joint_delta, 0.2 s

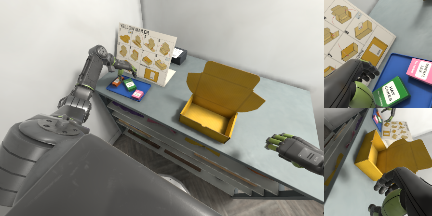R joints 1 37 11 123 70 -79 -64, 417 -264 132, 45 -2 -89, 25 96 11, 30, tips 14 24 124, 21 69 125, 4 69 125, -13 70 122, -27 72 109. L joints 28 46 7 65 63 -78 -52, 512 518 78, 2 5 -100, -88 48 0, 73, tips 15 -3 124, 21 -91 125, 4 -90 125, -13 -92 122, -27 -91 108. Torso joints 448. Base. Head 29 54. Camera 86 37 607, 51 29 -81, 49 -87 0

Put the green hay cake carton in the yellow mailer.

R500500500500500500500499t500500500l500500500 L503497498484502506483499t500500500i500501500m500500500r500500500l500498499 E499500
